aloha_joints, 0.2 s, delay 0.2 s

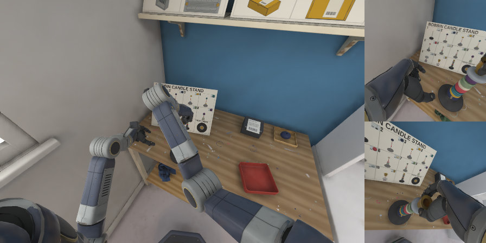R joints -44 60 5 62 -43 -109 60, 549 59 263, 0 0 -100, 78 -62 0, 29, tips 15 24 124, 24 67 125, 6 69 125, -10 41 65, -21 39 59. L joints 65 15 -58 116 25 -72 44, 506 201 198, 30 -57 -77, -88 -48 0, 44, tips 15 -6 125, 15 -87 125, 6 -43 75, -10 -40 66, -21 -39 60. Torso joints 601. Base. Camera 115 9 706, 71 7 -70, 10 -100 0
[1.136, 0.269, -1.010, 2.019, 0.439, -1.250, 0.771, 0.45, 0.015, -0.006, 0.125, 0.015, -0.087, 0.125, 0.006, -0.043, 0.075, -0.010, -0.040, 0.066, -0.021, -0.039, 0.060, -0.769, 1.050, 0.082, 1.086, -0.754, -1.895, 1.054, 0.30, 0.015, 0.024, 0.124, 0.024, 0.067, 0.125, 0.006, 0.069, 0.125, -0.010, 0.041, 0.065, -0.021, 0.039, 0.059, 0.601, 0.000, 0.000, 0.000]

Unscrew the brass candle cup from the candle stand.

[1.136, 0.269, -1.010, 2.019, 0.439, -1.250, 0.770, 0.45, 0.015, -0.007, 0.125, 0.015, -0.087, 0.125, 0.006, -0.043, 0.075, -0.010, -0.040, 0.066, -0.021, -0.039, 0.060, -0.768, 1.046, 0.080, 1.094, -0.748, -1.890, 1.038, 0.12, 0.018, 0.056, 0.113, 0.022, 0.050, 0.120, 0.006, 0.050, 0.118, -0.010, 0.041, 0.061, -0.020, 0.040, 0.055, 0.601, 0.000, 0.000, 0.000]
